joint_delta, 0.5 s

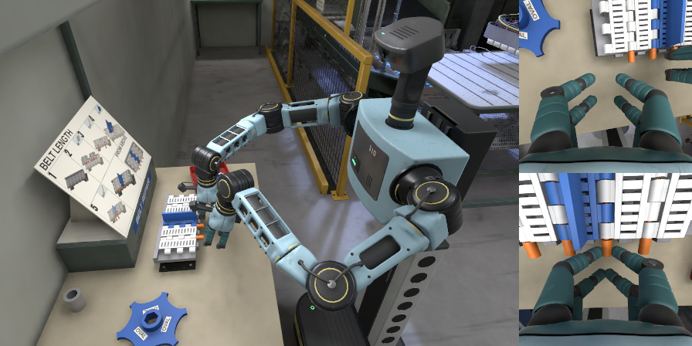R joints 77 24 -83 72 -104 86 -39, 567 -118 64, 5 -1 -100, -5 -100 0, 9, tips 18 -10 131, 19 15 131, -19 6 131, -19 -7 130. L joints 63 24 -60 95 -125 92 -39, 547 51 132, 30 -15 -94, -15 -98 11, 26, tips 19 21 131, 19 -21 131, -19 -21 131, -19 21 131. Torso joints 722. Base. Camera 503 678 816, -11 -80 -60, -99 13 1

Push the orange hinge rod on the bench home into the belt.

R502498500495499498497491t500501499i500497500m500497500r500501500 L500500500500500500500501t500501500i500500500m500500500r500500500 B500500500
